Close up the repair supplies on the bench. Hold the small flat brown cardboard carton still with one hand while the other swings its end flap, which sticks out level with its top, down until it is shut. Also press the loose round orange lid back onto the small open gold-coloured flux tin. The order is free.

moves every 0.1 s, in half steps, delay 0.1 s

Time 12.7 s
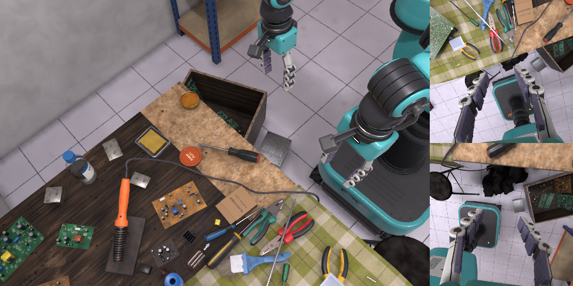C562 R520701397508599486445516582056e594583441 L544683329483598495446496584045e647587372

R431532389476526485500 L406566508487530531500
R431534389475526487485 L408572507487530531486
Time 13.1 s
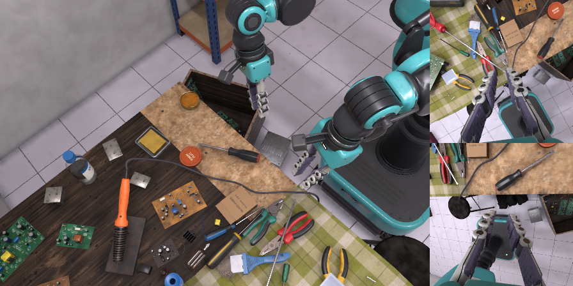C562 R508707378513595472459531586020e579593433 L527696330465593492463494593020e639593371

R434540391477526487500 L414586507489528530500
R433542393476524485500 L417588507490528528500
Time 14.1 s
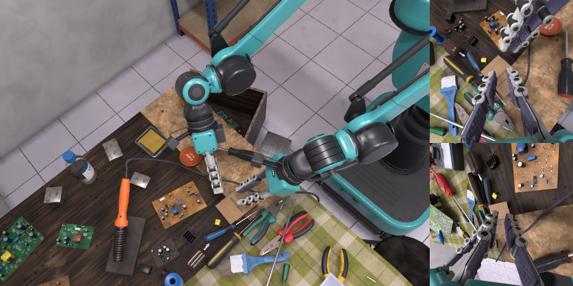C562 R480728336516578440498561579014e555630418 L498728333436577496494500600020e617619364

R481512469491510498500
hold
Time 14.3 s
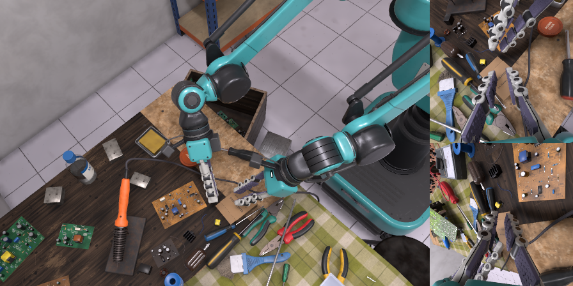C562 R479729333515577438500563578014e554634417 L498729333436577497495500600020e616619364

hold
hold
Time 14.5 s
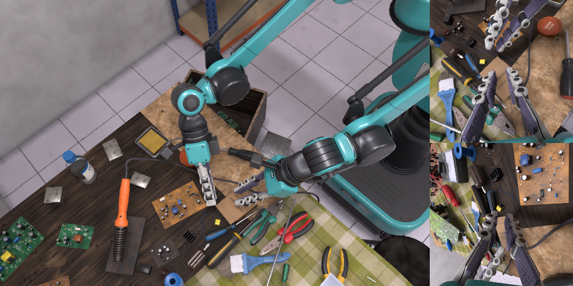C562 R478729333514577437501563577014e553635417 L498729333436577497495500600020e616619363

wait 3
R503492500 L503492500
hold
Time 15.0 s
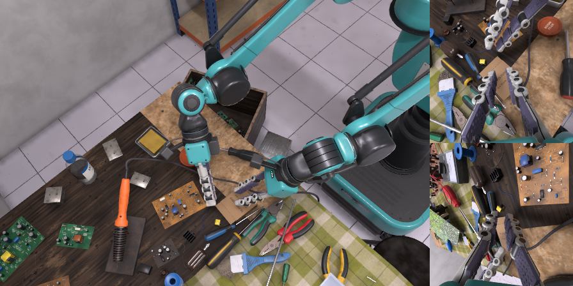C562 R478729333514576437501564577014e553635417 L498729333436577497495500600020e616619363

hold
hold
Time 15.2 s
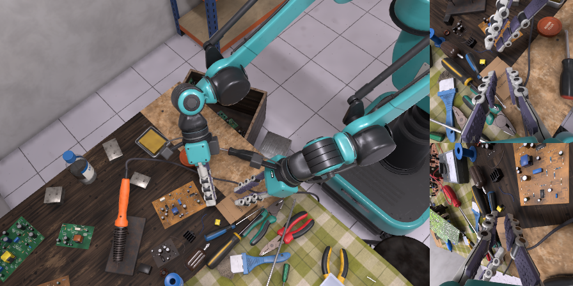C562 R478729333514576437501564577014e553635417 L499728333436577497495500600020e616619363

L503496500
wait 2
R503498500500500500497 L503508500
R503500500500500500494 L503520500
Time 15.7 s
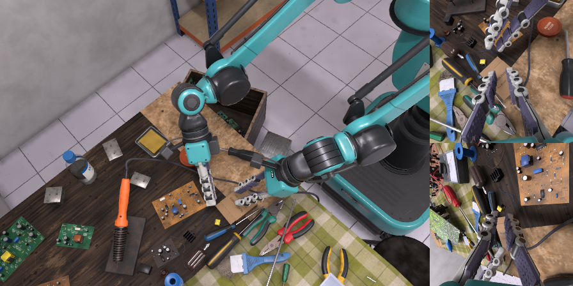C562 R478729333514576437501564577014e553635417 L499728333436577497495500600020e616619363

R503506500 L500534500
R501508498 L500542500
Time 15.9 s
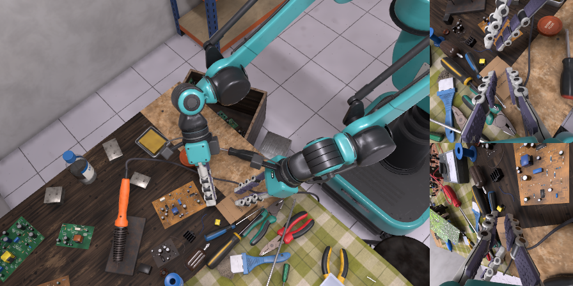C562 R478729333514576437501564577010e553635417 L499730333436577497495500600020e615621363

R501510498502498501500 L500536503
R501510498 L499526507
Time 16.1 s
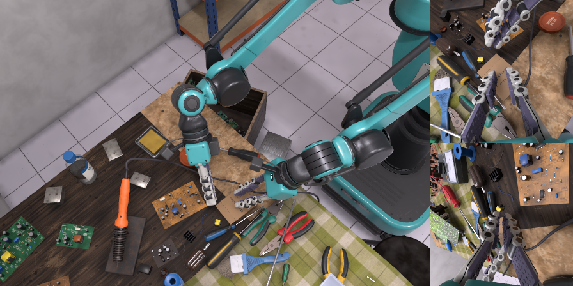C562 R478730333514576437501564577007e553636417 L498734333436576497495500600020e614624363

R503508500 L497512513
R502506501 L495508519
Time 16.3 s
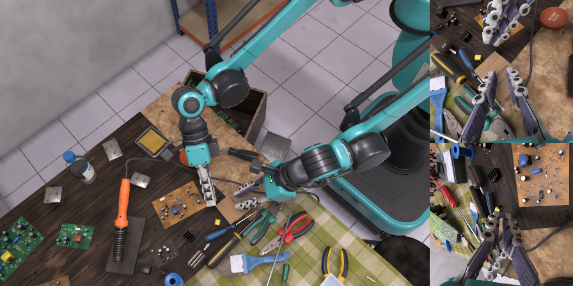C562 R478731332514577437500563578007e553637416 L498736333435576497495500600020e613625363

L493508521
L492508519
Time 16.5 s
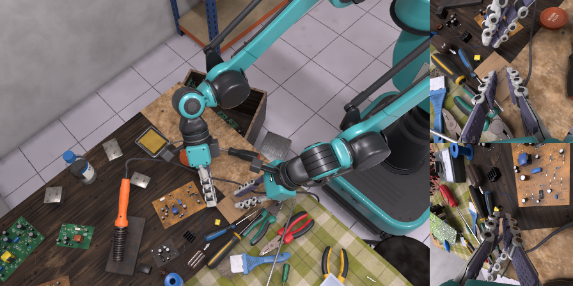C562 R479732332514577438500563578007e553638416 L498736334435576496495501600020e613625363

R500498500
hold
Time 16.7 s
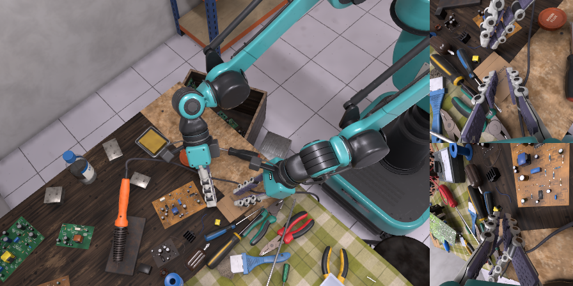C562 R478732333514577438500563578007e553638416 L498736335435576496495501600020e613625364

hold
hold
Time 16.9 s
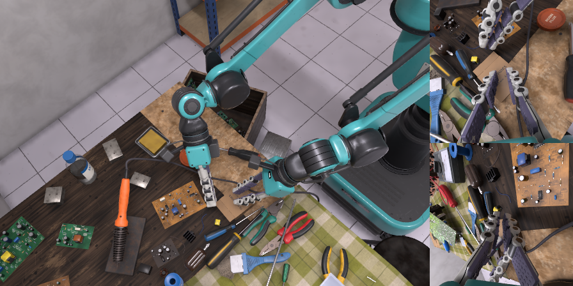C562 R478732333514577438500563578007e553638416 L497736335435576496495501600020e613625364

hold
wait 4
R501506498
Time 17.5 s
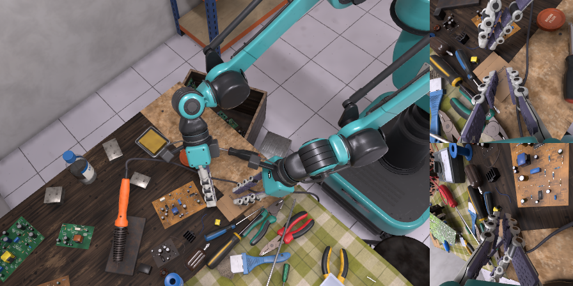C562 R478732333514577438500563578007e553638416 L497736335435576496495501600020e613625364

R503514497
R503522497498498499500
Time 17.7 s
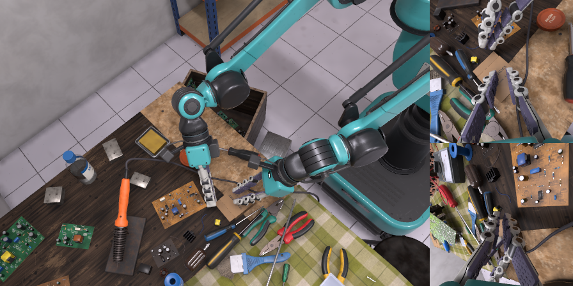C562 R478733332514577438500563578007e552639416 L497736335435576496495501600020e613625364

R503526500
R503524503
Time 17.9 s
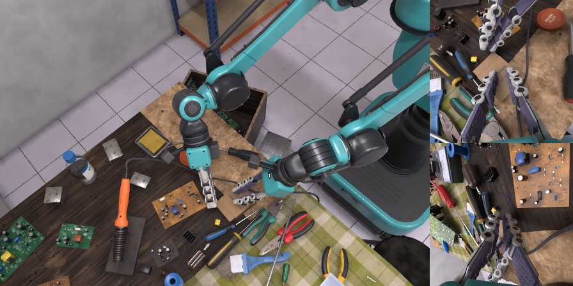C562 R478735332515577437499563577007e552641416 L497736335435576496495501600020e613625364

R505522504
R505516507
